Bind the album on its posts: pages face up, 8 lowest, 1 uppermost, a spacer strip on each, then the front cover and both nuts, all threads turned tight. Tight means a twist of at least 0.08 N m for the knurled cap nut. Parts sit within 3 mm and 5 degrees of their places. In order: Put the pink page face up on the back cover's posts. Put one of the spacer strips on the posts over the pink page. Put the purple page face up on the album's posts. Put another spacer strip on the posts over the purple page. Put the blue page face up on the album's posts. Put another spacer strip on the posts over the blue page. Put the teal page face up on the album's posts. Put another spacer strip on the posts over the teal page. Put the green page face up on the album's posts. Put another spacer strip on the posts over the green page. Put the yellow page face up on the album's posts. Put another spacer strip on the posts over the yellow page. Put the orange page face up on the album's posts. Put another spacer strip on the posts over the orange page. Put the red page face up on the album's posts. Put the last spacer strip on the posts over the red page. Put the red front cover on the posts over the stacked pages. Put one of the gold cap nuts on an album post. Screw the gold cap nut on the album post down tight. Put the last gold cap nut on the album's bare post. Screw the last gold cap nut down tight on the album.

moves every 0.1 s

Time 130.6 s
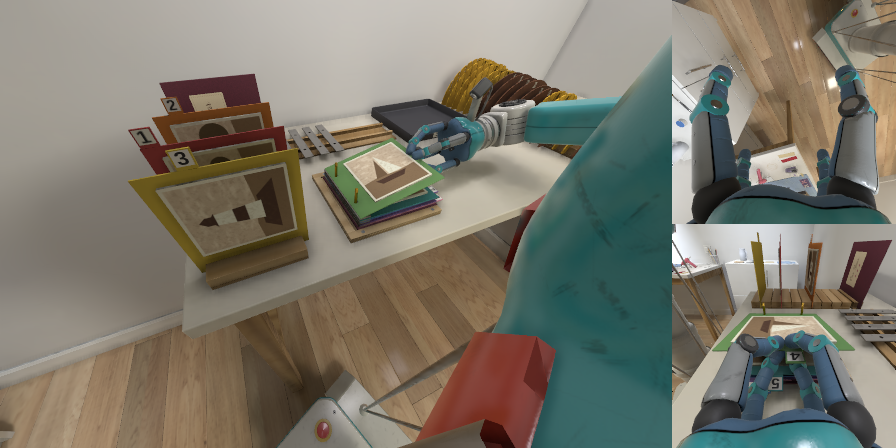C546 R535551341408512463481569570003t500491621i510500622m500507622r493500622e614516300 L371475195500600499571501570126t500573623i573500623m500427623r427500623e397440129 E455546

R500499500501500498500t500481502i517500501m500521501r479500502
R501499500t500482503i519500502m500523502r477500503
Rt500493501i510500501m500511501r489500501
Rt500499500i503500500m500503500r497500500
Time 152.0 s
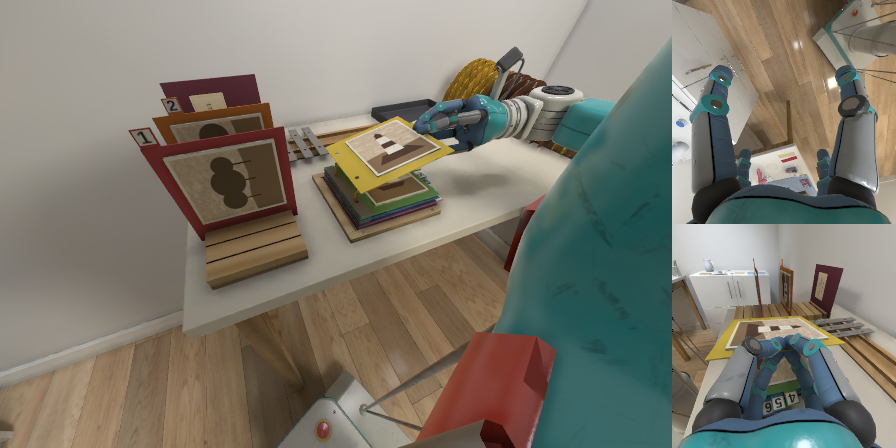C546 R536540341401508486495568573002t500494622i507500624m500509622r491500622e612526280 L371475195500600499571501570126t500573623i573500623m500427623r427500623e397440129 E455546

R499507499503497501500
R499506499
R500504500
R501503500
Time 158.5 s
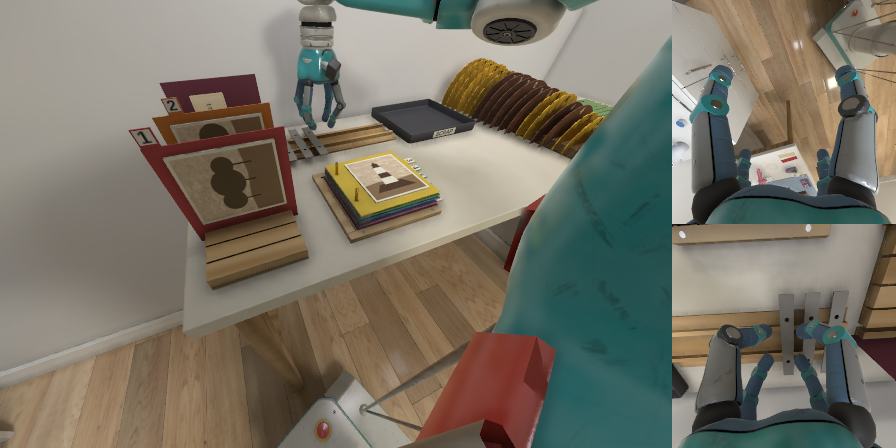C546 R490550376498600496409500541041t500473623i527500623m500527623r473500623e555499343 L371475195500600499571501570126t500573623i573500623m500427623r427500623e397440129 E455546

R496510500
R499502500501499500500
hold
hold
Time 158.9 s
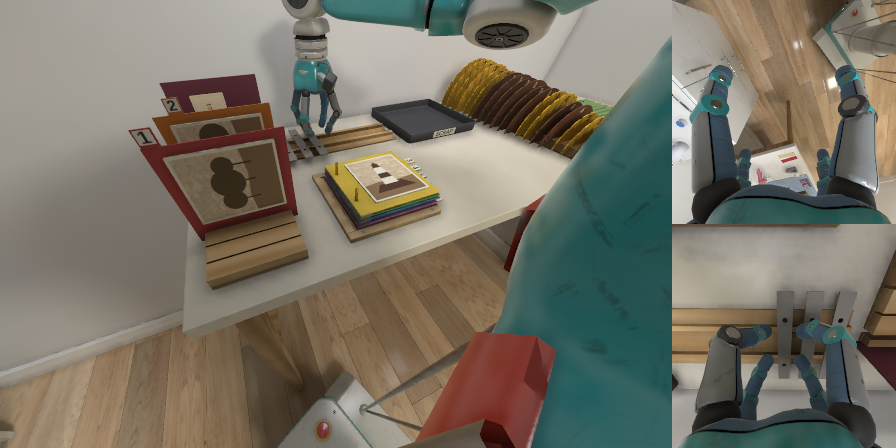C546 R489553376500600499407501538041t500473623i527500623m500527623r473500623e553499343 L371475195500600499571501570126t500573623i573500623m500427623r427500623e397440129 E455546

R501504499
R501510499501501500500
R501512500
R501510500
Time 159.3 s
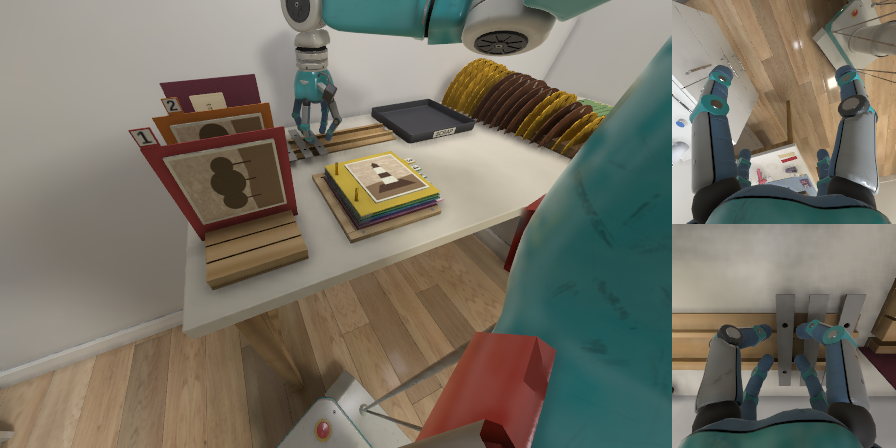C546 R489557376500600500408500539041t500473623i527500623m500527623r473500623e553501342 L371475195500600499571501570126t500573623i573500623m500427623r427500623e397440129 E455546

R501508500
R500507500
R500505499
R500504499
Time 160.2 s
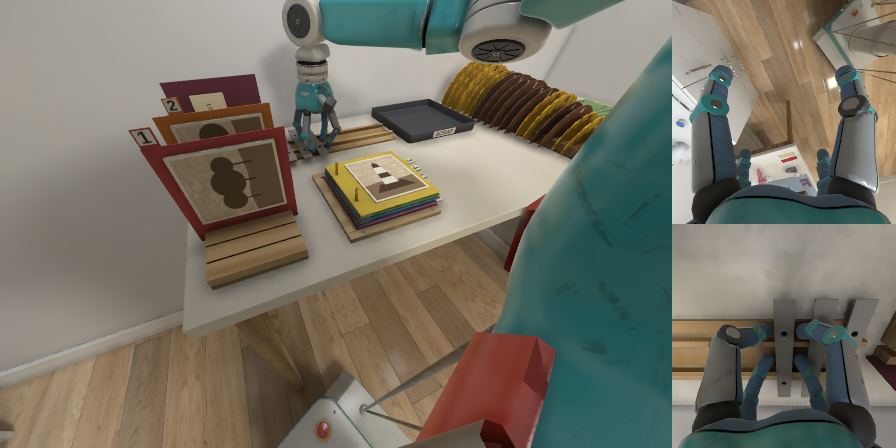C546 R489562376500600500408500539040t500473623i527500623m500527623r473500623e552503341 L371475195500600499571501570126t500573623i573500623m500427623r427500623e397440129 E455546

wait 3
Rt500505500i496500500m500496500r505500500
hold
Rt500505500i496500500m500496500r505500500
Rt500503500i496500500m500495500r504500500
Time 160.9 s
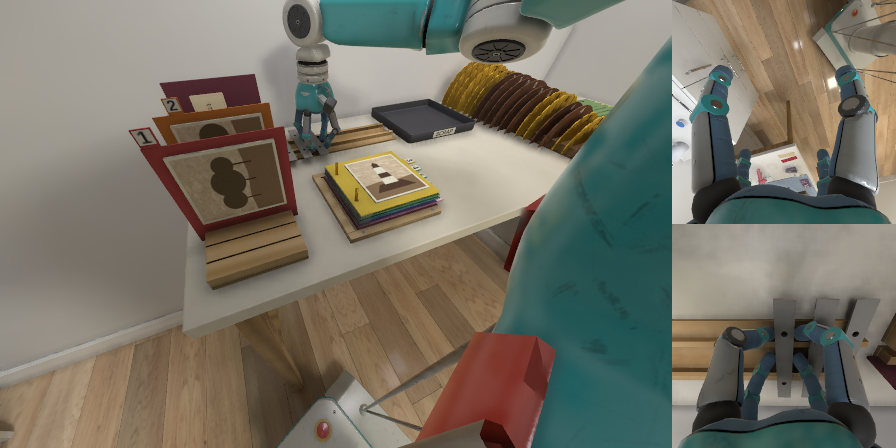C546 R489562376500600500408500539032t500478623i523500623m500523623r478500623e552503341 L371475195500600499571501570126t500573623i573500623m500427623r427500623e397440129 E455546

Rt500503499i496500499m500496499r504500499
Rt500504498i494500497m500494497r506500497
hold
Ri495500498m500495498
Ri496500499m500496499
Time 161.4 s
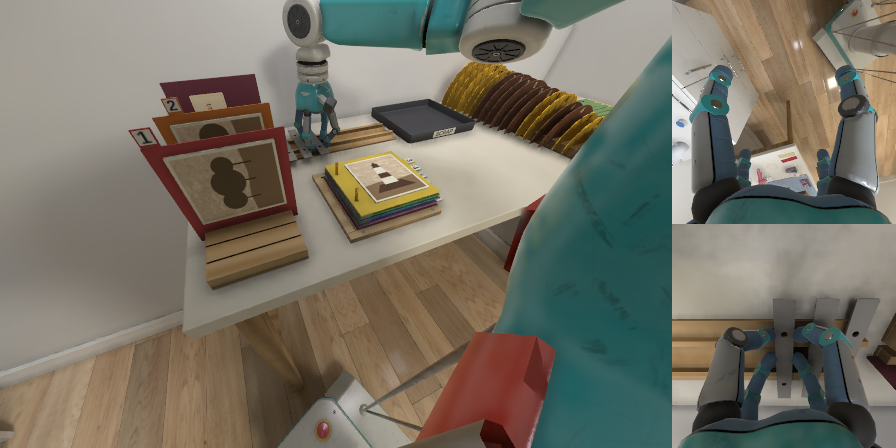C546 R489562376500600500408500539029t500479623i522500622m500522622r479500622e552503341 L371475195500600499571501570126t500573623i573500623m500427623r427500623e397440129 E455546

hold
hold
R500490499
R501479497
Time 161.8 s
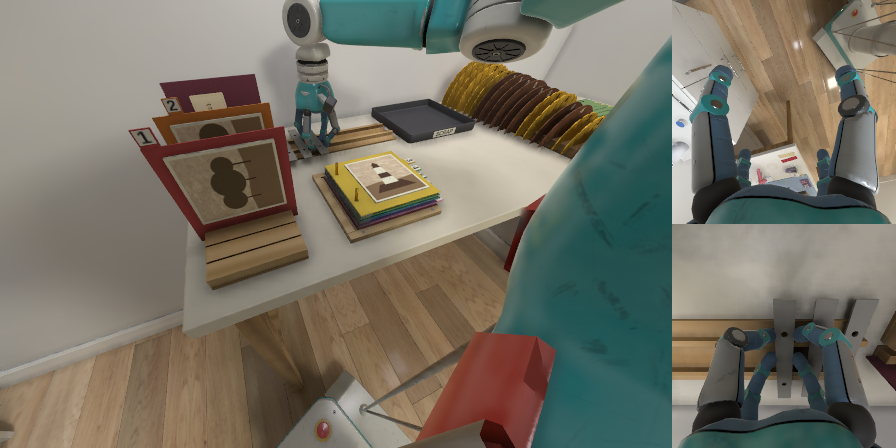C546 R489560376500600500408500539029t500479622i522500622m500522623r480500622e553502341 L371475195500600499571501570126t500573623i573500623m500427623r427500623e397440129 E455546

R506469486500500501500
R511464474499500501500
R515464463499500501500
R516467456499500501500
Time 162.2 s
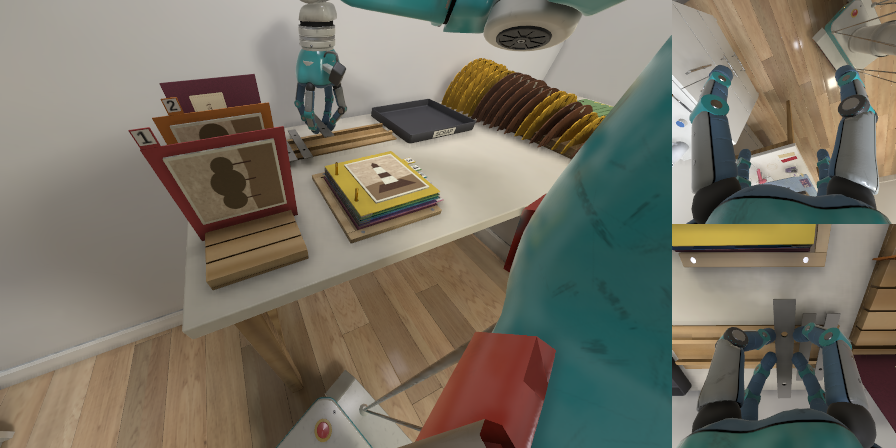C546 R493546366499600499408499538029t500479622i522500622m500522623r480500622e562500343 L371475195500600499571501570126t500573623i573500623m500427623r427500623e397440129 E455546

R517475450499500501500e527496499
R517482447498500501500e526489501
R517490444e522492499
R517497444
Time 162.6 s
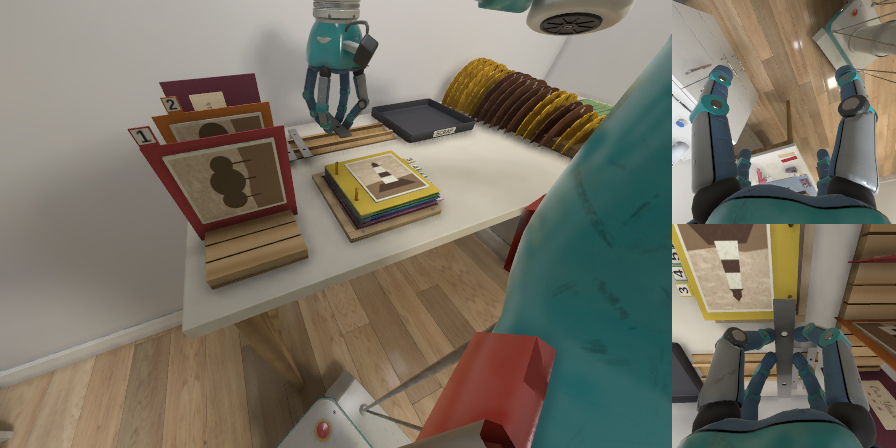C546 R500538343497600499408498538029t500479622i522500622m500522623r480500622e573496342 L371475195500600499571501570126t500573623i573500623m500427623r427500623e397440129 E455546

R515509448500500499500
R513518455501500498500
R509519468
R505516481500500499500
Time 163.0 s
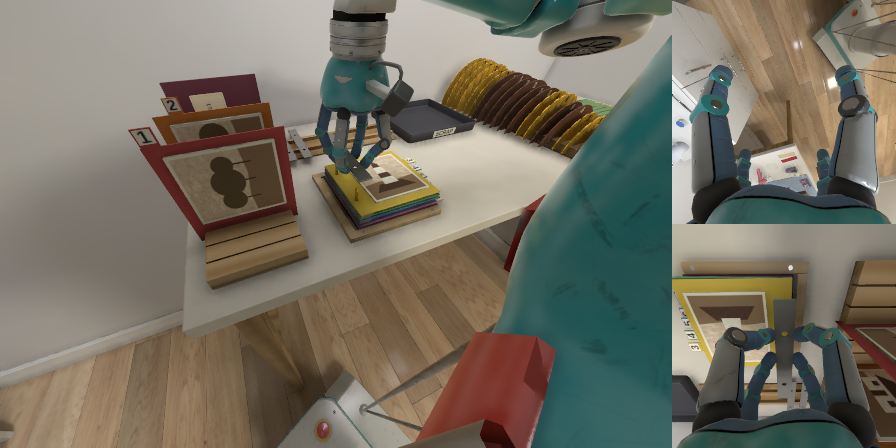C546 R506544324499600500408499539029t500479622i522500622m500522623r480500622e576502339 L371475195500600499571501570126t500573623i573500623m500427623r427500623e397440129 E455546

R502509491
hold
hold
Ri495500498m500495498r504500499
R500500500
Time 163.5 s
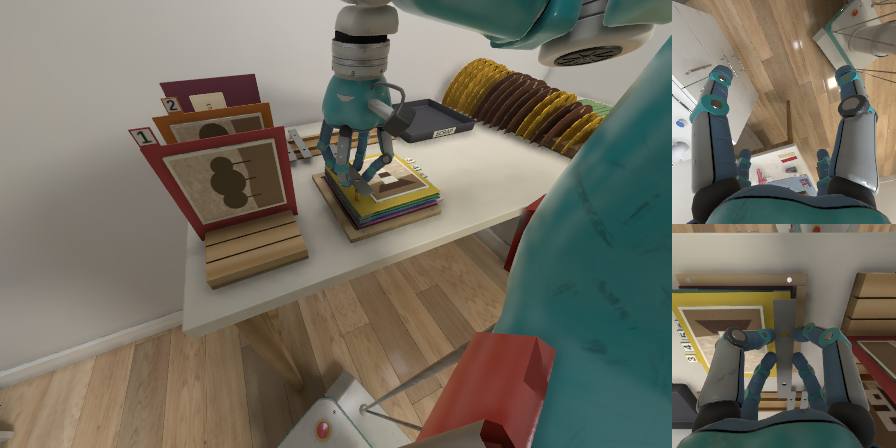C546 R506547322500600500408500538029t500479622i522500622m500522622r479500622e576504338 L371475195500600499571501570126t500573623i573500623m500427623r427500623e397440129 E455546

R500501500
R501502500
R501503501
R501503501
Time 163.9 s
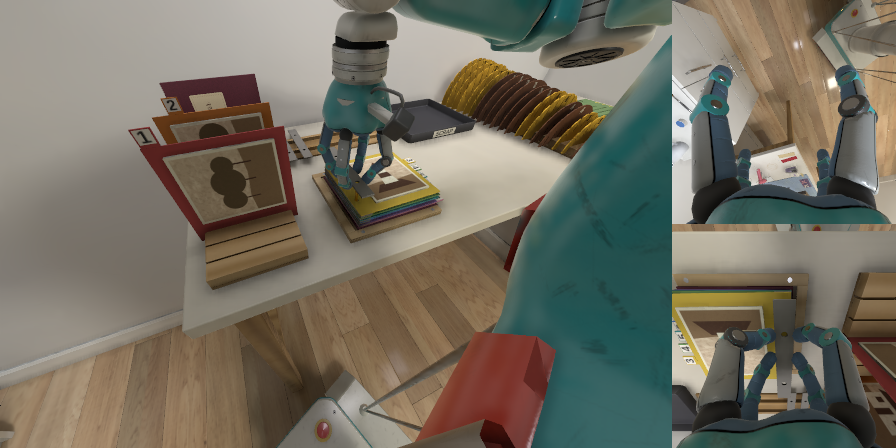C546 R506548322500600500408500538029t500479622i522500622m500522622r479500623e577504338 L371475195500600499571501570126t500573623i573500623m500427623r427500623e397440129 E455546

R501502500
R500502500500499501500
R500502500
R501502500500500500500
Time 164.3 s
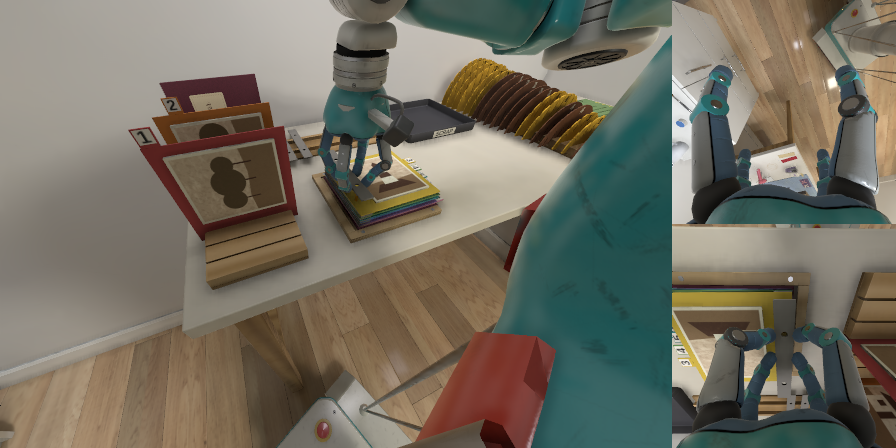C546 R506550323499600500407499538029t500479622i522500622m500522622r479500623e577504337 L371475195500600499571501570126t500573623i573500623m500427623r427500623e397440129 E455546

R501502500
R500502499
R500502499
R501502500
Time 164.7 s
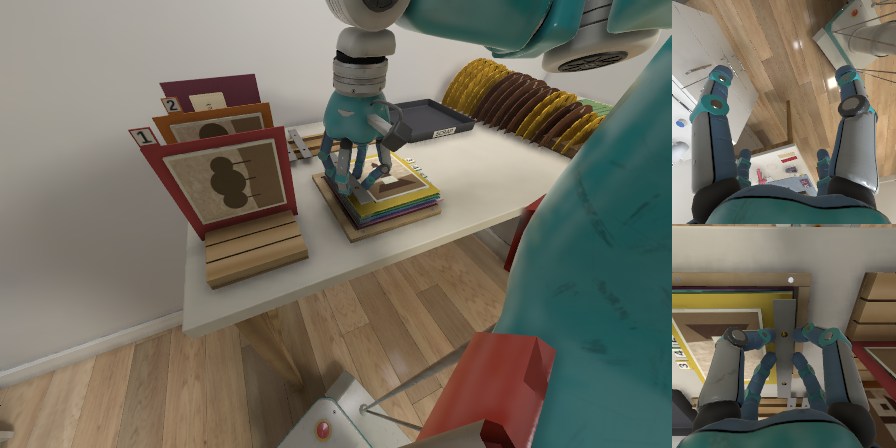C546 R506551323500600500407500538029t500479622i522500622m500522622r479500623e577505337 L371475195500600499571501570126t500573623i573500623m500427623r427500623e397440129 E455546

R501502500
R501501500
R501500499
R500500499
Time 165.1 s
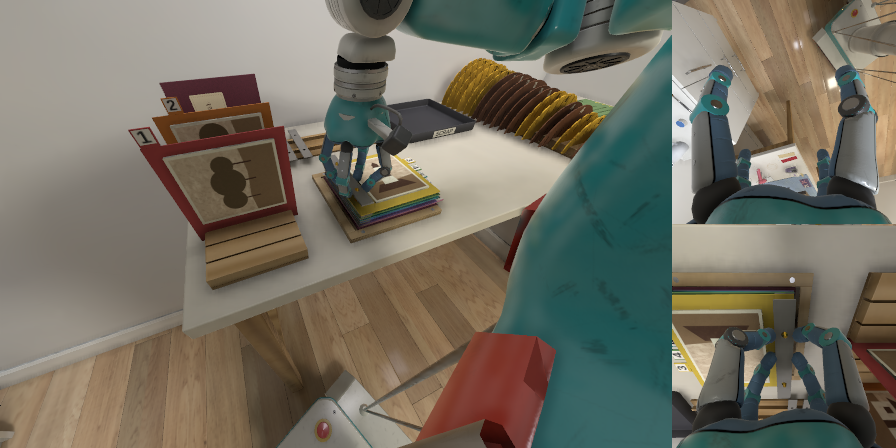C546 R507552323500600500407500538029t500479622i522500622m500522622r479500623e578505337 L371475195500600499571501570126t500573623i573500623m500427623r427500623e397440129 E455546

hold
R499499499
hold
R500499500
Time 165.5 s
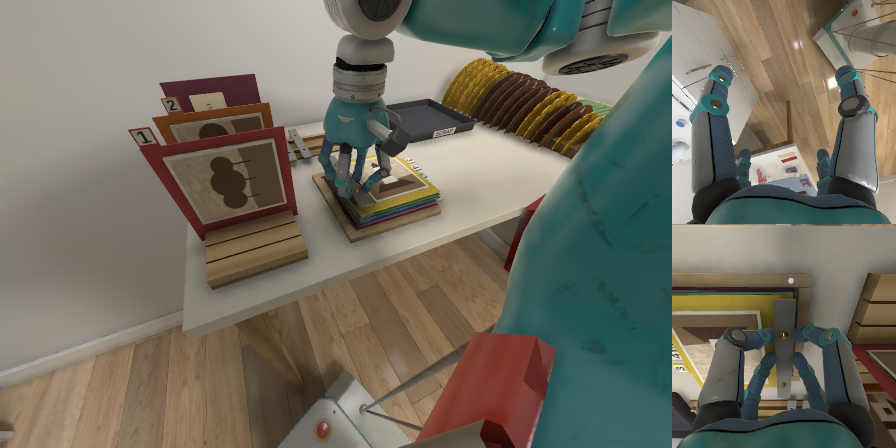C546 R506552322500600500407500538029t500479622i522500622m500522622r479500623e577506337 L371475195500600499571501570126t500573623i573500623m500427623r427500623e397440129 E455546

R500500501
R501500501
R501500500
R501500499
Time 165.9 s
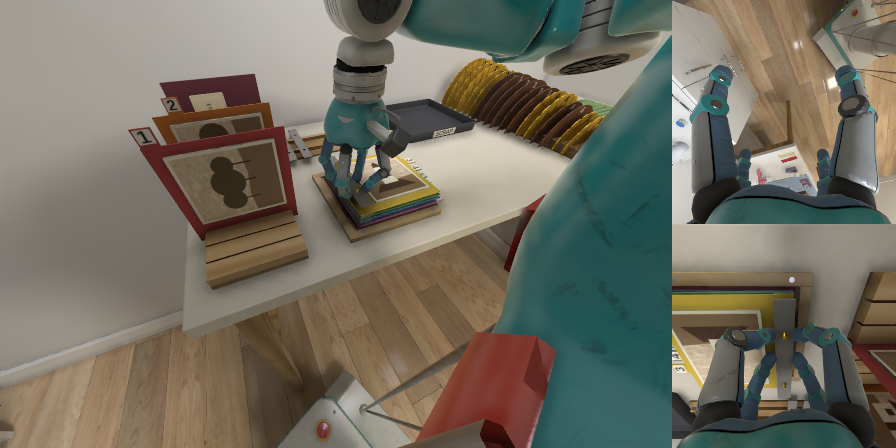C546 R506553323500600500407500538029t500479622i522500622m500522622r479500623e578505337 L371475195500600499571501570126t500573623i573500623m500427623r427500623e397440129 E455546

hold
hold
hold
R500500499
R500501499
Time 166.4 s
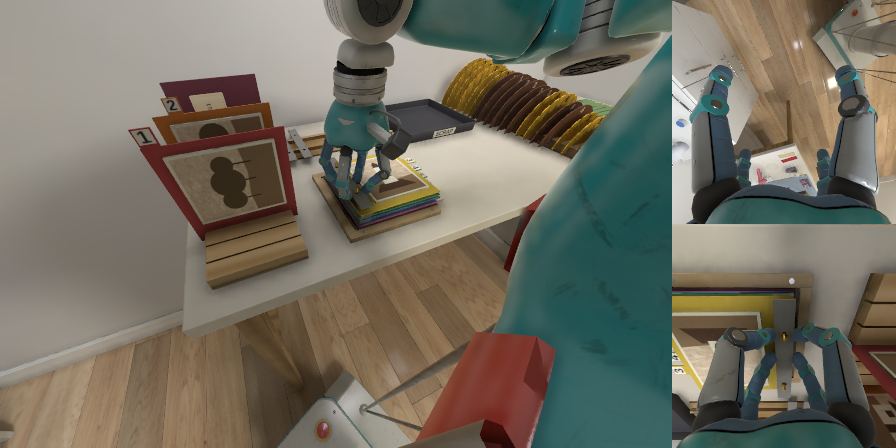C546 R506553322500600500407500538029t500479622i522500622m500522622r479500623e578506336 L371475195500600499571501570126t500573623i573500623m500427623r427500623e397440129 E455546

R500502500
R500503500
R500502499
hold
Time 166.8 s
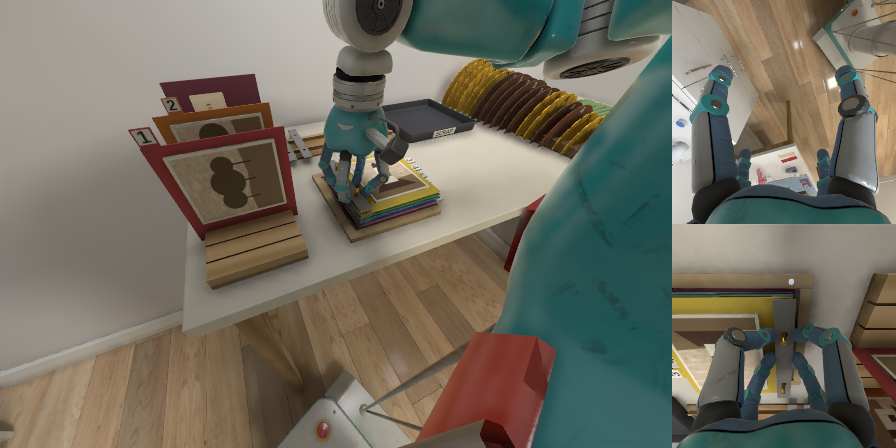C546 R506555322500600500407500538029t500479622i522500622m500522622r479500623e578506336 L371475195500600499571501570126t500573623i573500623m500427623r427500623e397440129 E455546

hold
Rt500502499i497499499m500497499r504499499
R500498500t500501500i499500500m500499500r501500500
R500497500t500499500i501500500m500501500r499500500
Rt500498500i502500500m500502500r498500500
Rt500497500i503500500m500503500r497500500
Rt500496500i504500500m500504500r496500500
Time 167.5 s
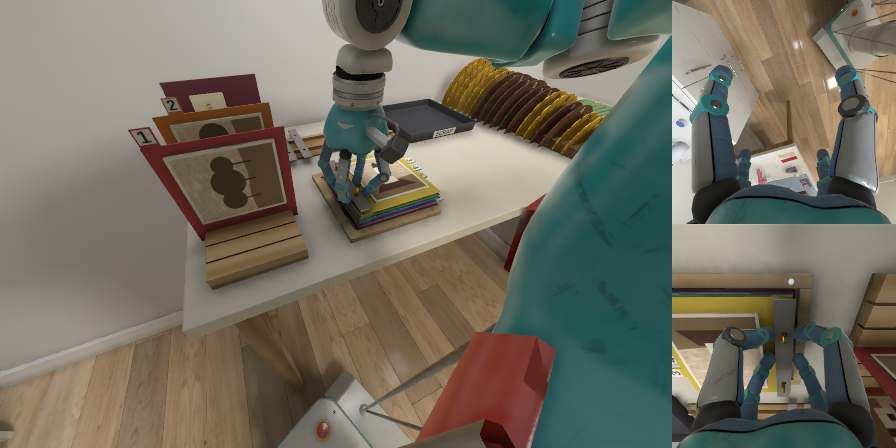C546 R506554322500600500407500538033t500477623i523500622m500523623r477500623e577506336 L371475195500600499571501570126t500573623i573500623m500427623r427500623e397440129 E455546

Rt500495500i505500500m500505500r494500500
Rt500496500
R501497500t500499500i500500501m500500501r499500500
R501486499t500501500r501500500
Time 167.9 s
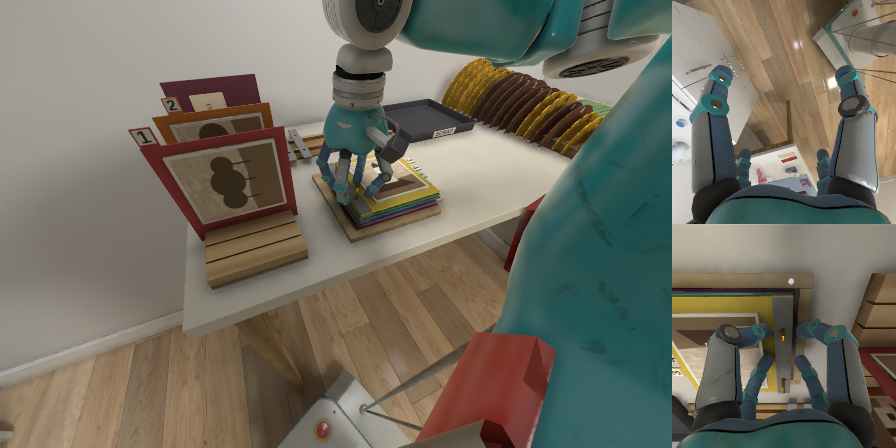C546 R506554322500600500407500538042t500472623i528500623m500528623r472500623e578506336 L371475195500600499571501570126t500573623i573500623m500427623r427500623e397440129 E455546

R499474499
R492461502499500501500i499500500m500499500e489480514
R484452505499500502500e482468520
R475449507499500503500e475461521
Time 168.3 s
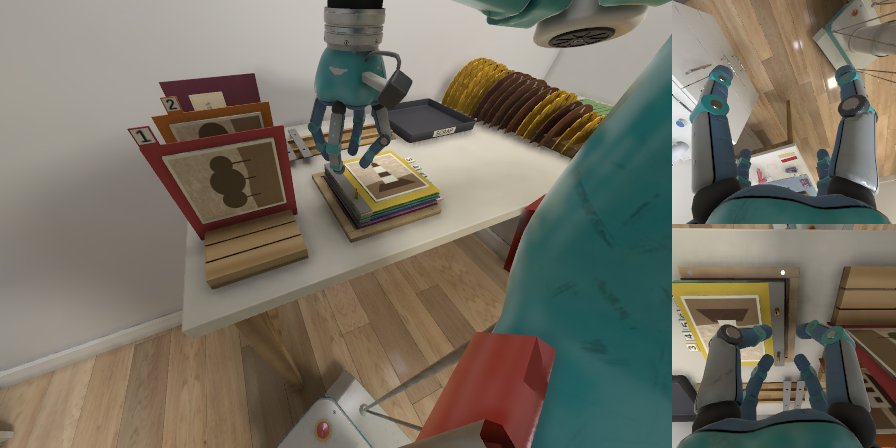C546 R503538323498600499407498538040t500474623i526500623m500526623r473500623e573497342 L371475194500600499571501570126t500573623i573500623m500427623r427500623e397440129 E455546

R469450508499500503500e470459519
R463454508500500503500e464468514
R457459508500500504500e461470510
R453464508500500504500e459475506
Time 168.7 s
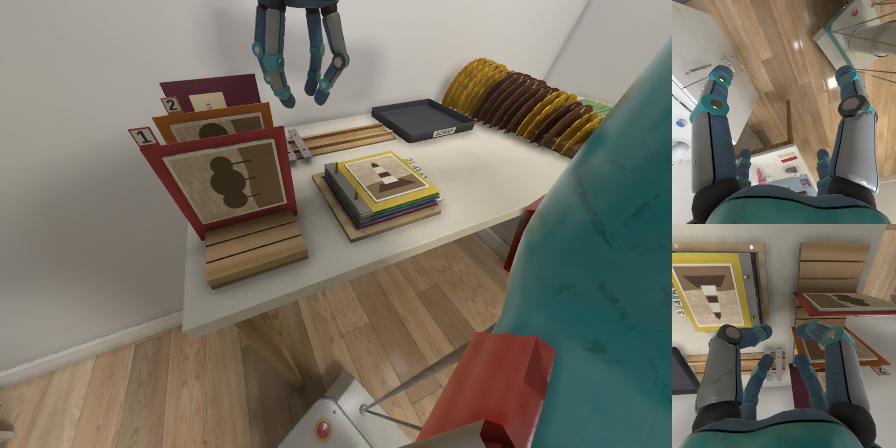C546 R486519327493600498408494538040t500474623i526500623m500526623r473500623e558482349 L371475195500600499571501570126t500573623i573500623m500427623r427500623e397440129 E455546

R451469508500500503500e455483501
R449482506500500502500
R451496505
R464508503501500500500
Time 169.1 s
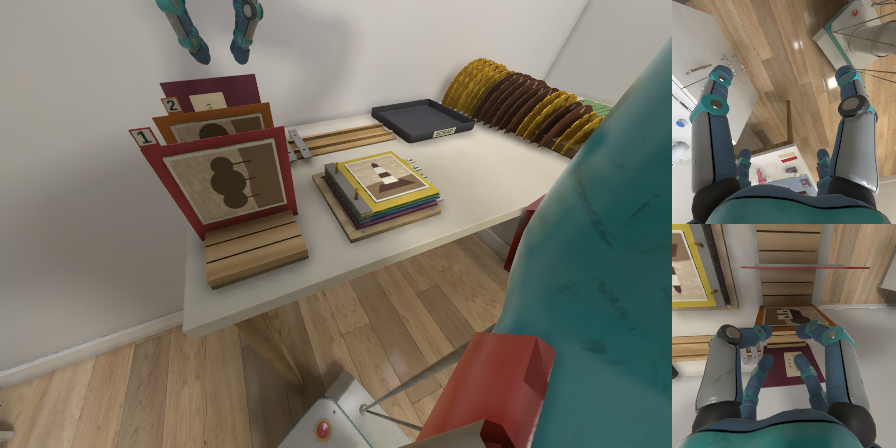C546 R464511330490600498408492538040t500474623i526500623m500526623r473500623e538477347 L371475195500600499571501570126t500573623i573500623m500427623r427500623e397440129 E455546

R479514501
R492510500
R499503500
hold
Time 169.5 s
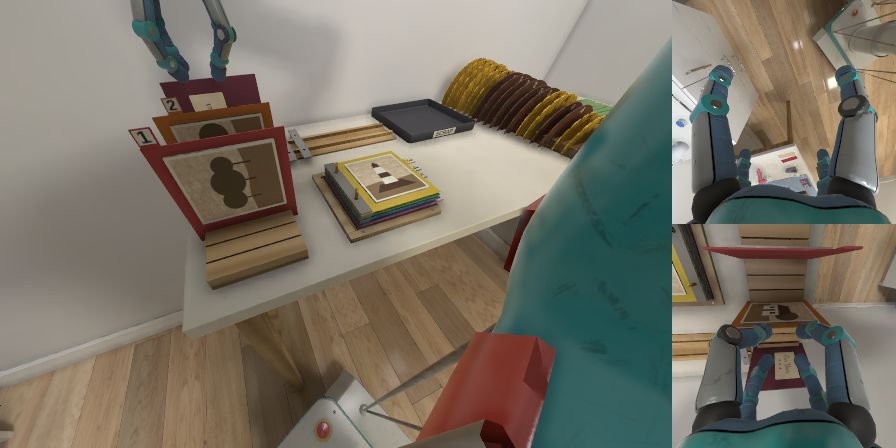C546 R459515330490600499408492538040t500474623i526500623m500526623r473500623e533479346 L371475195500600499571501570126t500573623i573500623m500427623r427500623e397440129 E455546

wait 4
R501498499
hold
hold
R500506499t500503500i495500500m500495500r504500500
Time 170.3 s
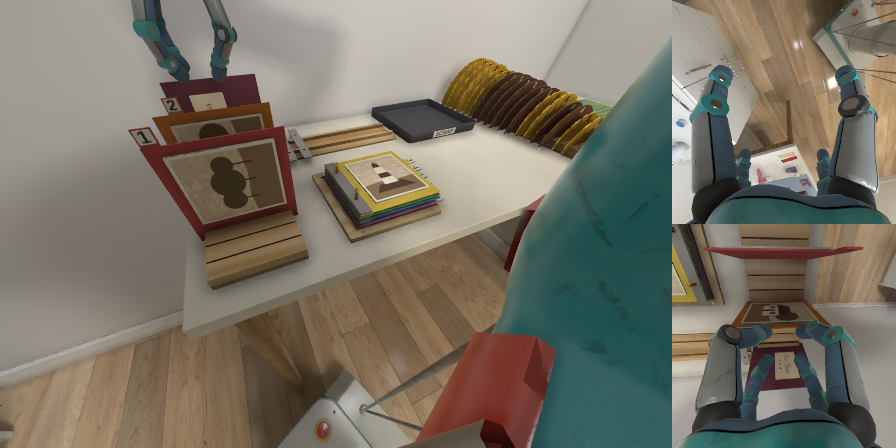C546 R459515330490600499408492538040t500474623i526500623m500526623r473500623e533479346 L371475195500600499571501570126t500573623i573500623m500427623r427500623e397440129 E455546

R500513500500500499500t500504500
R500517500t500504500i495500500m500494500r505500500
R500518500t500504500i494500500m500494500r505500500
R500517500t500504500i494500500m500494500r505500500
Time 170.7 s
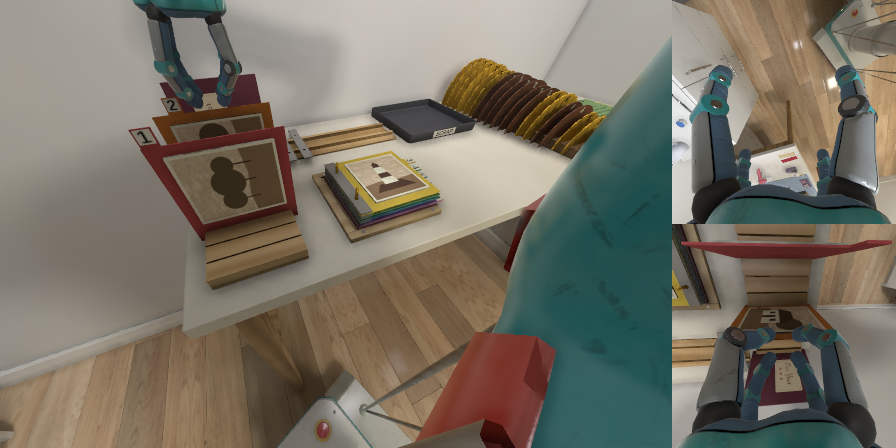C546 R458524330491600498408493538028t500479623i520500623m500520624r479500623e533483345 L371475195500600499571501570126t500573623i573500623m500427623r427500623e397440129 E455546

R500514500t500504500i494500499m500494499r505500500
R501510500t500504500i494500499m500494499r505500500
R501506499t500504500i495500500m500494500r505500500
Rt500504500i496500500r505500500
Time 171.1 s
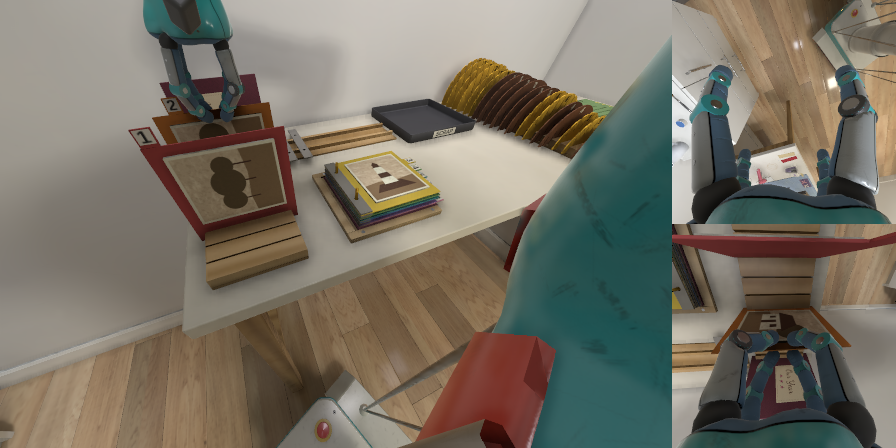C546 R458528331491600498408492538016t500484623i514500623m500513623r484500623e534485345 L371475195500600499571501570126t500573623i573500623m500427623r427500623e397440129 E455546

Rt500504500i495500500m500495500r505500500
Rt500504501i495500500m500494500r505500500
Rt500504500i495500500m500494500r505500500
Rt500505500m500496500r506500500
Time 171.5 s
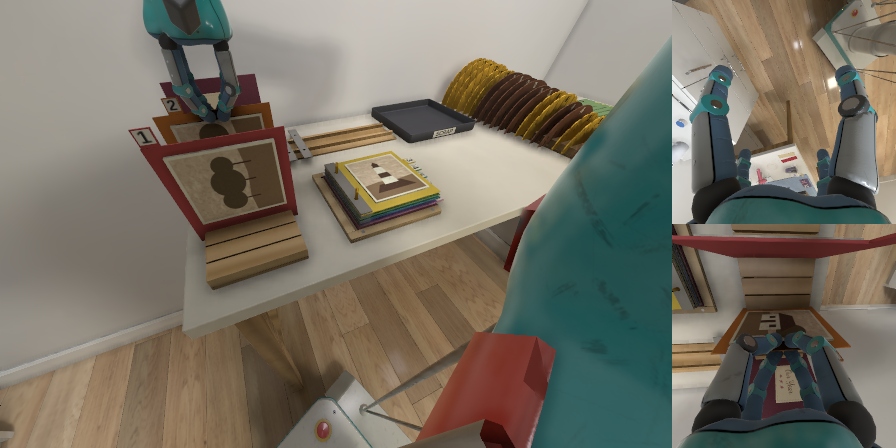C546 R458528331491600499408492538007t500489623i510500624m500509624r490500624e534485345 L371475195500600499571501570126t500573623i573500623m500427623r427500623e397440129 E455546

Rt500505500i500500499m500500499r506500500
Rt500505500i500500499r502500499
Rt500505497i489500494m500488494r510500494
R500498500t500516488i472500482m500471480r526500481
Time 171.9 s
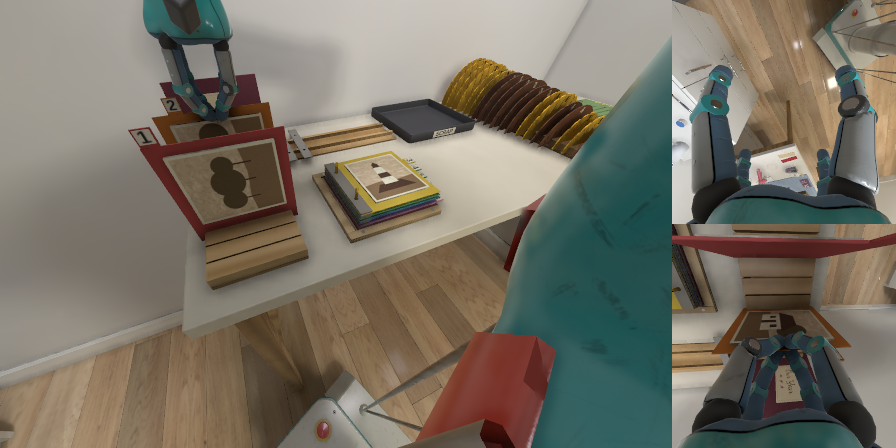C546 R458528331491600499408492538004t500492624i509500623m500509624r491500624e534485345 L371475195500600499571501570126t500573623i573500623m500427623r427500623e397440129 E455546

R500488499t500526477i463500466m500460463r537500464
R502476499499501500500t500529474i462500462m500460458r539500459
R508466503495505502500i463500463r538500460
R517463507491509505500m500461459
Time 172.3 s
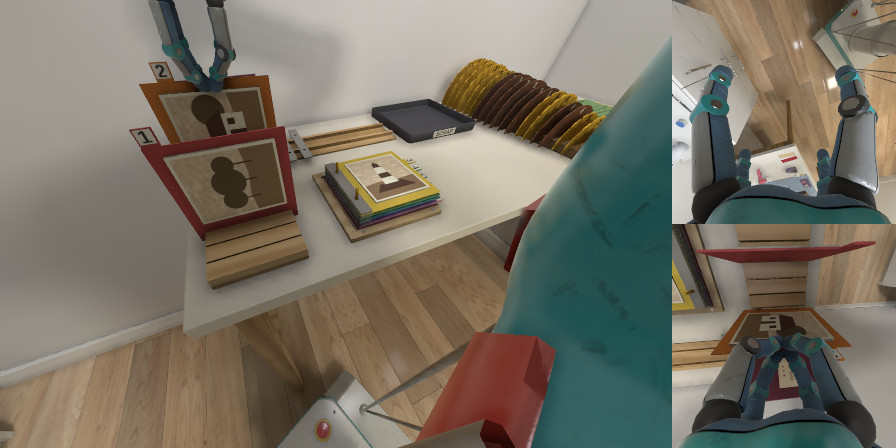C546 R461517331489599494410493543002t500492623i507500622m500507623r493500623e535482346 L371475195500600499571501570126t500573623i573500623m500427623r427500623e397440129 E455546

R524468510487512507500t500528475i462500461m500460458
R529475512484514508500
R530480513482516509500
R530483513482516509500
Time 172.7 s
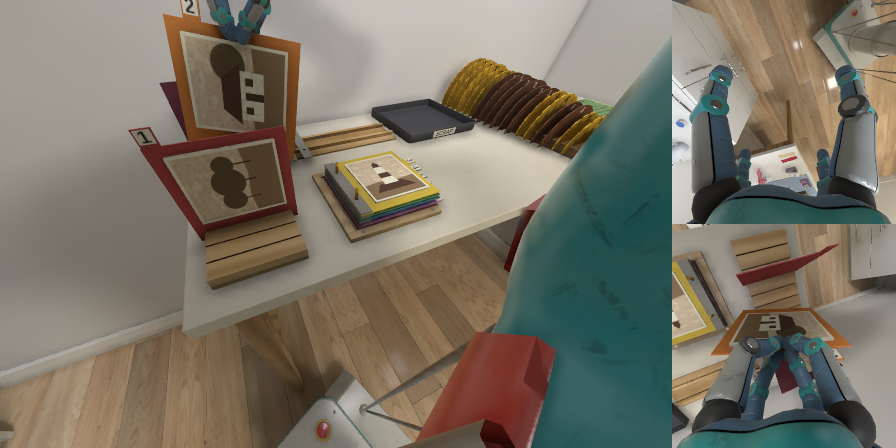C546 R472507336473593474423495563001t500492623i507500622m500506623r493500623e552481349 L371475195500600499571501570126t500573623i573500623m500427623r427500623e397440129 E455546

R531487512482515508500
R532491512482515508500
R533496513482515508500
R534500513482515507500
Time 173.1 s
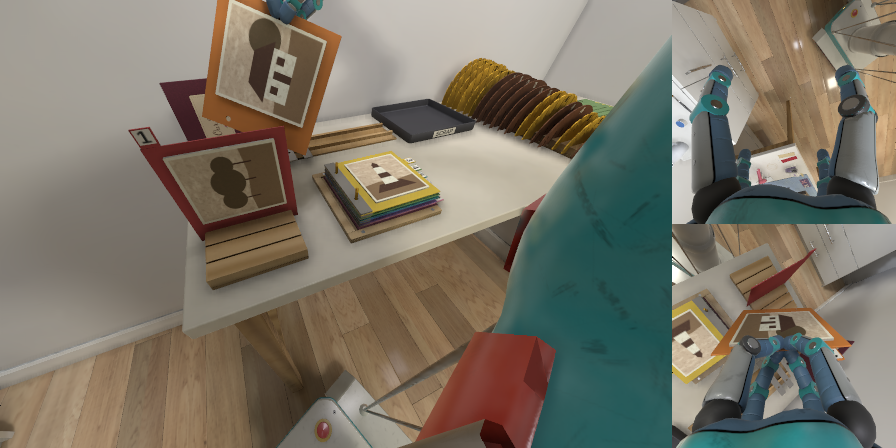C546 R484504341457581461437504578001t500492623i507500622m500506623r493500623e574484346 L371475195500600499571501570126t500573623i573500623m500427623r427500623e397440129 E455546

R534505513481514507500
R535509512481514507500
R536513511481514507500e543507478
R536515509481514507500e540510475
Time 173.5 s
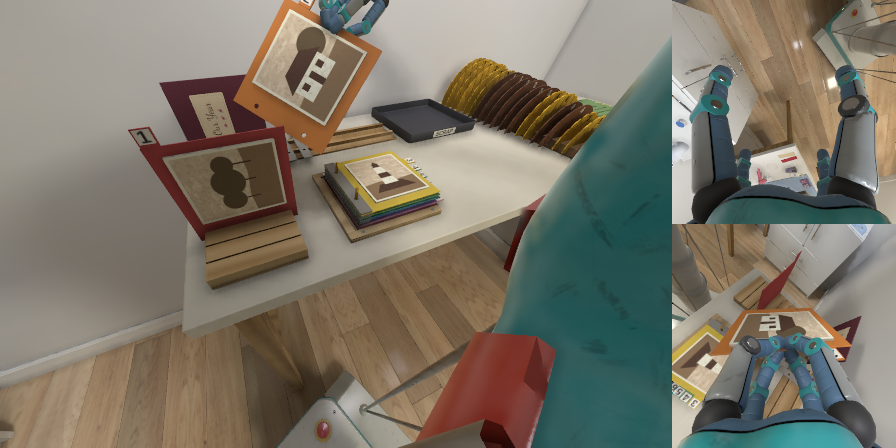C546 R501508347437560451456525586001t500492623i507500622m500506623r493500623e593488337 L371475195500600499571501570126t500573623i573500623m500427623r427500623e397440129 E455546

R536518505481514507500
R536522501481515507500
R537525497481515508500
R537528494481514508500
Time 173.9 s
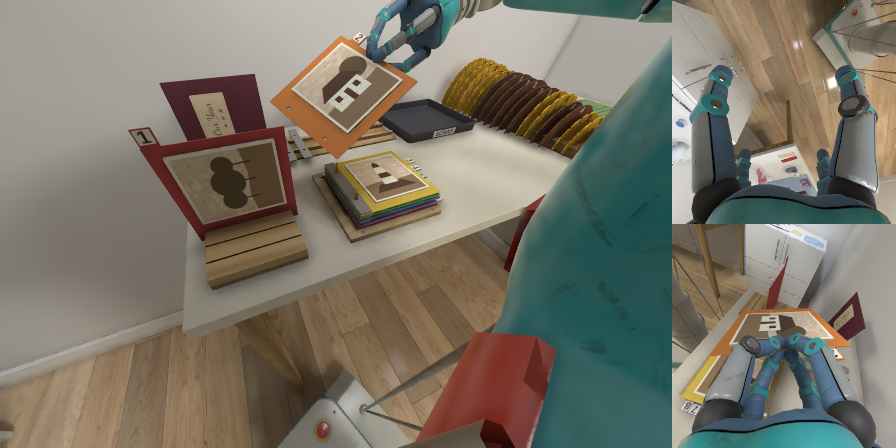C546 R517517347420537453471545584001t500492623i507500622m500506623r493500623e609496323 L371475195500600499571501570126t500573623i573500623m500427623r427500623e397440129 E455546

R536531490482514508500
R535533488482515508500
R534534487483514508500
R531533487485512507500
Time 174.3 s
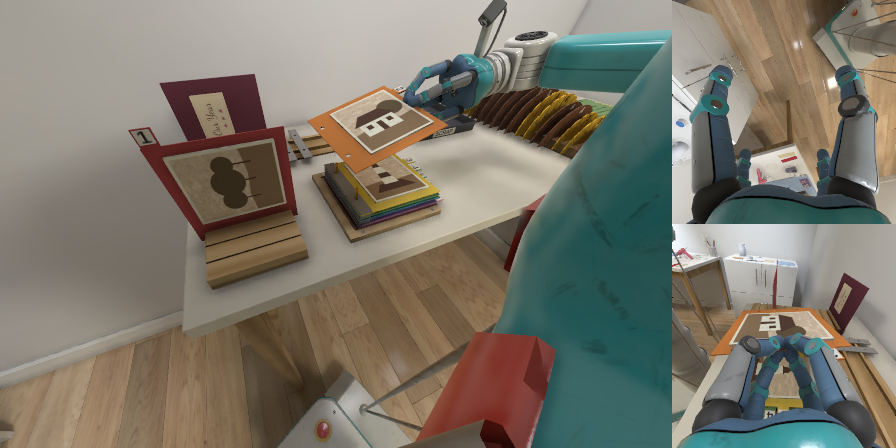C546 R531532343408515465482564575001t500492623i507500622m500506623r493500623e618507304 L371475195500600499571501570126t500573623i573500623m500427623r427500623e397440129 E455546

R522528490489509505500
R513520495493505503500
R505511498
R501503499499500500500
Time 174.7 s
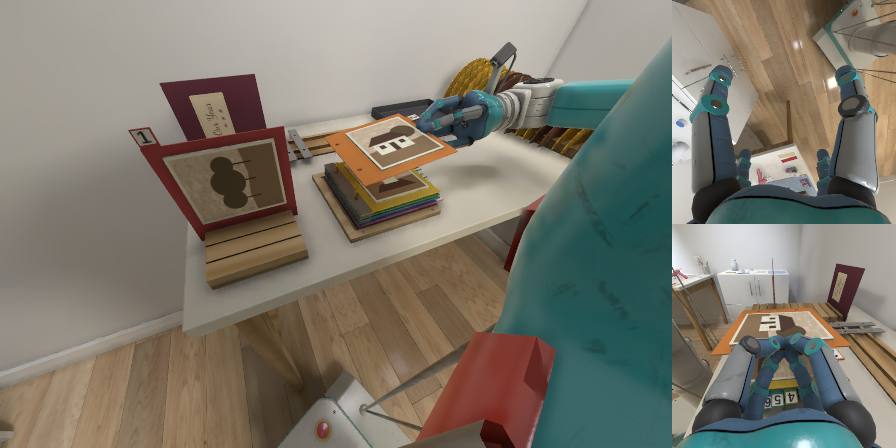C546 R536539341405509470484569570001t500492623i507500622m500506623r493500623e619512296 L371475195500600499571501570126t500573623i573500623m500427623r427500623e397440129 E455546

hold
hold
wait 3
R499499500
hold
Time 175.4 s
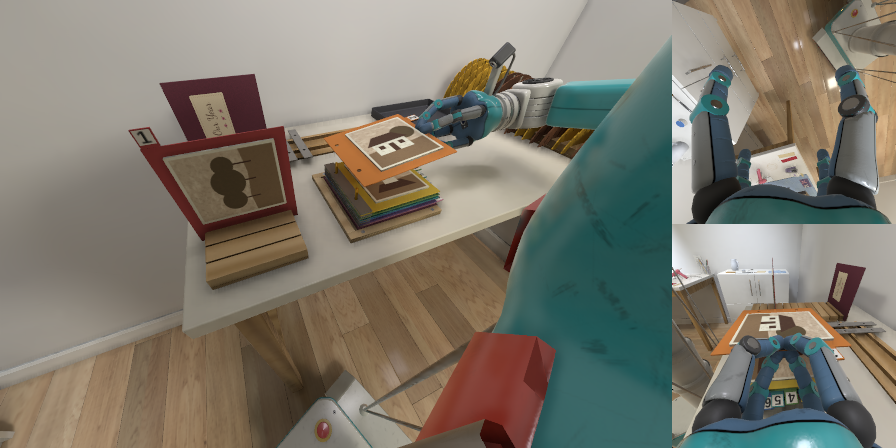C546 R536539341405509470484570570001t500492623i507500622m500506623r493500623e619512296 L371475195500600499571501570126t500573623i573500623m500427623r427500623e397440129 E455546

hold
hold
R500502500501501497500
R500505500502501495500
R500506499502500495500
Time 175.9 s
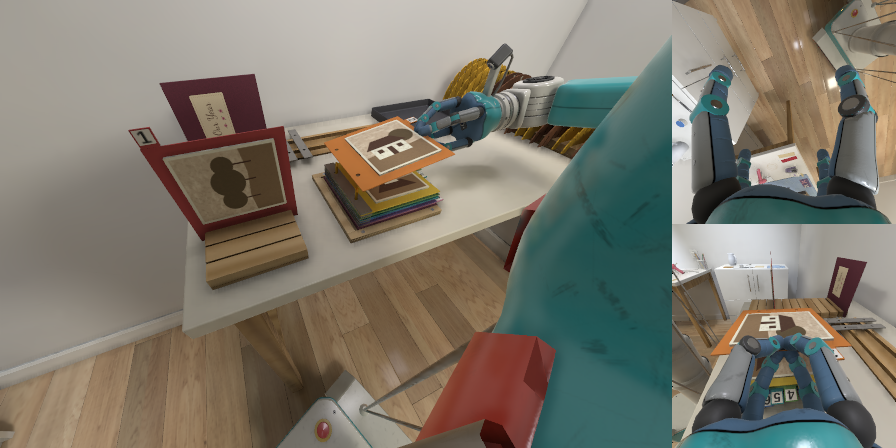C546 R536541341405513471488569571001t500492623i507500622m500506623r493500623e619512296 L371475195500600499571501570126t500573623i573500623m500427623r427500623e397440129 E455546

R500507500501500496500
R500506500
R500503500
R500502500
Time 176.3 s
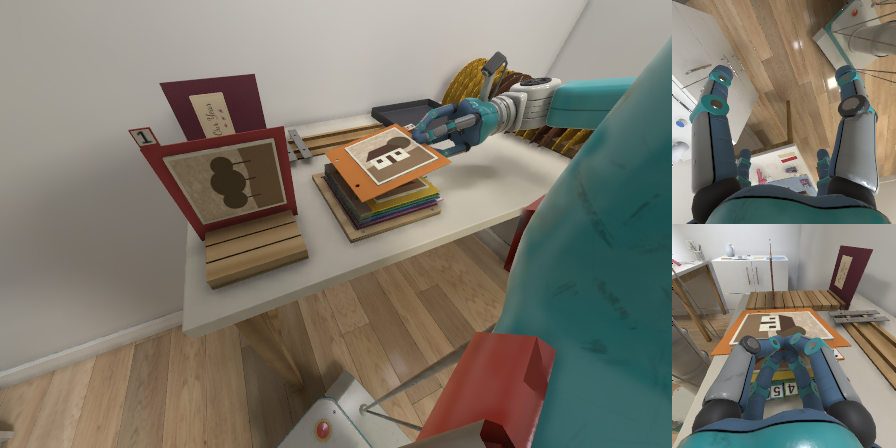C546 R536544341406517471490569572001t500492623i507500622m500506623r493500623e619512296 L371475195500600499571501570126t500573623i573500623m500427623r427500623e397440129 E455546

R501502500
R501502499
R500503499
R501503500
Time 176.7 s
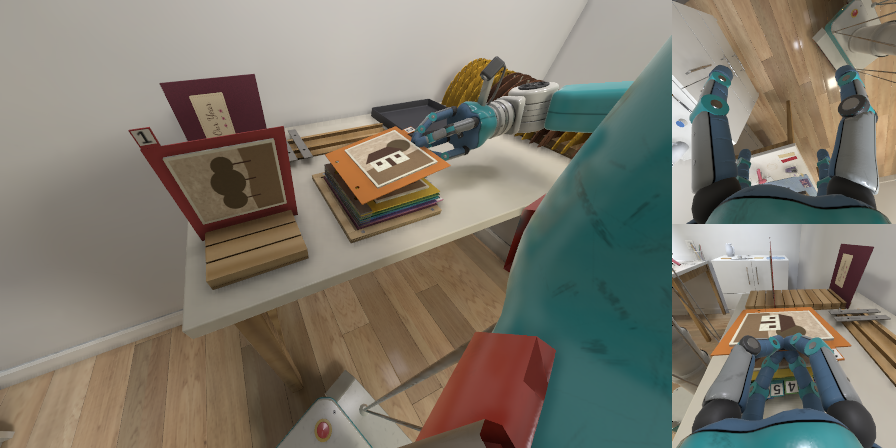C546 R536545341406517471490569572001t500492623i507500622m500506623r493500623e619512296 L371475195500600499571501570126t500573623i573500623m500427623r427500623e397440129 E455546

hold
R501500500
R500500499
hold
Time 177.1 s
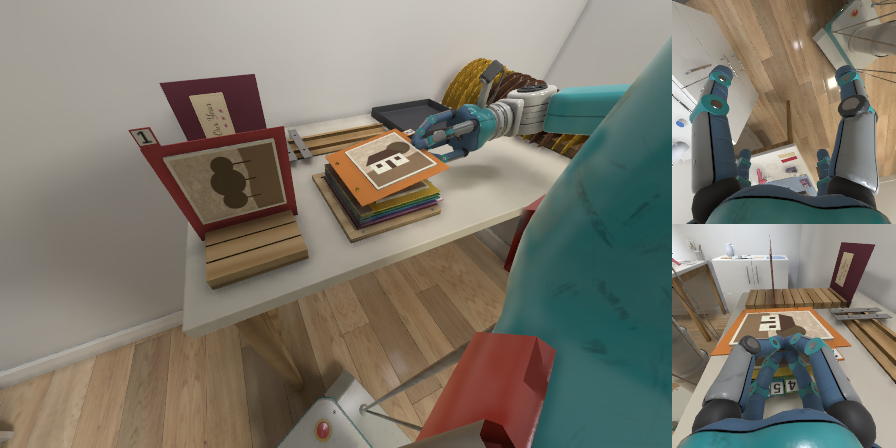C546 R536546341406516471490569572001t500492622i507500622m500506623r493500623e618513296 L371475195500600499571501570126t500573623i573500623m500427623r427500623e397440129 E455546

hold
R500499500
R499499501
R500500501
hold
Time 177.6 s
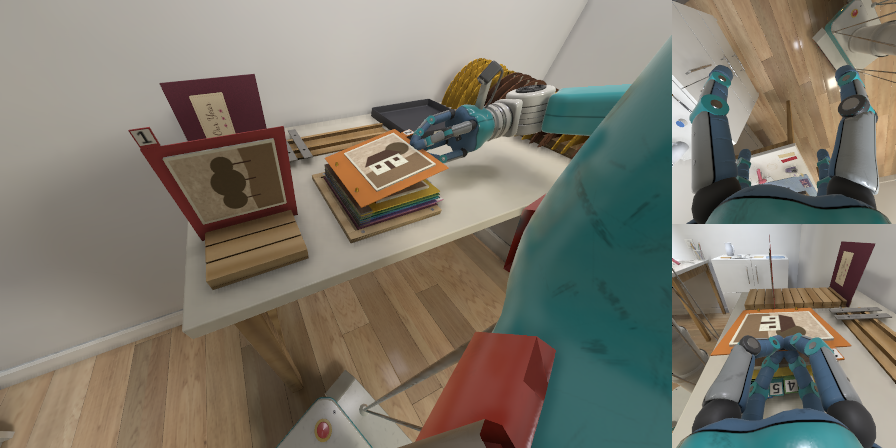C546 R536546341406517471490569572001t500492623i507500622m500506623r493500623e618513296 L371475195500600499571501570126t500573623i573500623m500427623r427500623e397440129 E455546

R501501500
R501502499
R500502499
R500502500
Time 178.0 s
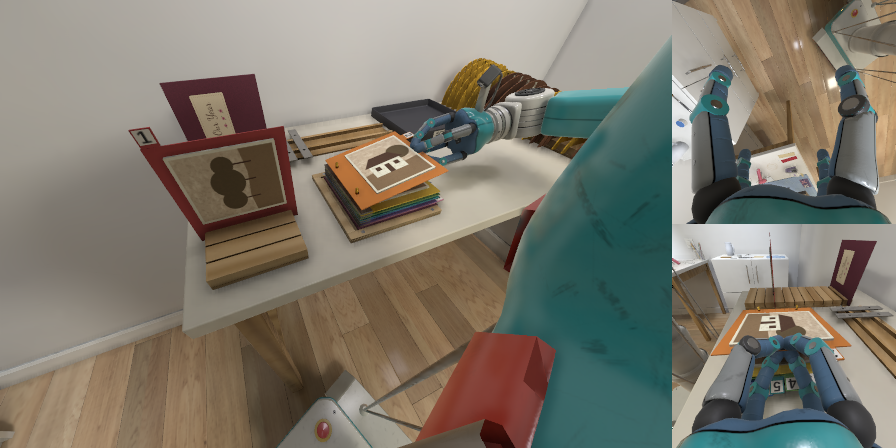C546 R536548341406517471490569572001t500492623i507500622m500506623r493500623e618514296 L371475195500600499571501570126t500573623i573500623m500427623r427500623e397440129 E455546

R500502500
R501502500
hold
hold
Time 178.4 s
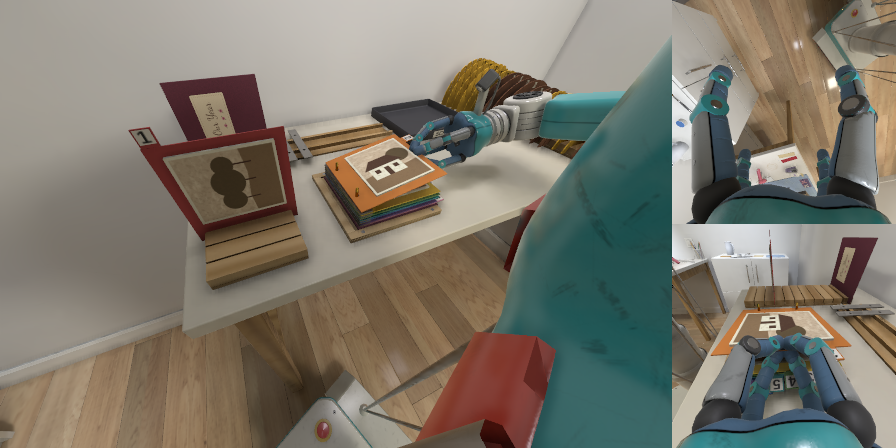C546 R536549341406517471490569572001t500492623i507500622m500506623r493500623e617514296 L371475195500600499571501570126t500573623i573500623m500427623r427500623e397440129 E455546

hold
R500499499500501499500t500525479i466500466m500464464r535500465e503496502
R500499499501501498500t500509491i483500486m500482484r517500485e504495502
R500499499501500498500t500489499i509500499m500509498r491500498
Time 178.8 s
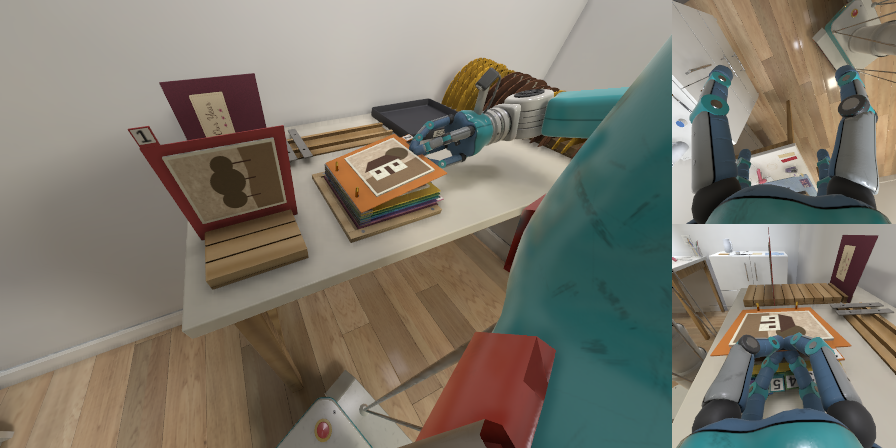C546 R536549341406518472492569572002t500492622i507500622m500507623r493500622e618513297 L371475194500600499571501570126t500573623i573500623m500427623r427500623e397440129 E455546

R500499500501500498500t500482501i520500501m500520500r480500501
R500499500t500480503i523500503m500522502r478500502
Rt500488502i517500502m500517502r483500502
Rt500497501i506500501m500507501r494500501
